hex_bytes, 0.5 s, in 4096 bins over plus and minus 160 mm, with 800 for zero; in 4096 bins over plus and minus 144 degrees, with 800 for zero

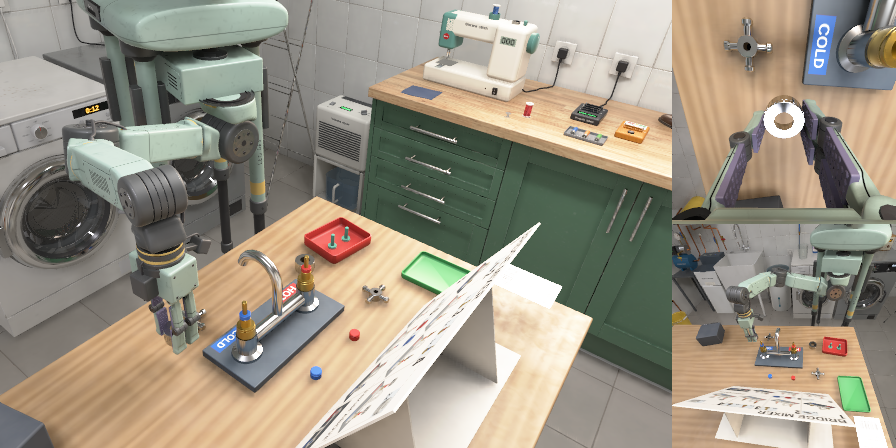R -220 608 576, -1 100 -1, 84 0 -54, 38. Base. Camera 681, 3 56 83, 100 -6 0

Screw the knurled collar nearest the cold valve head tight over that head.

9E2AD34187FF800629B71800800800
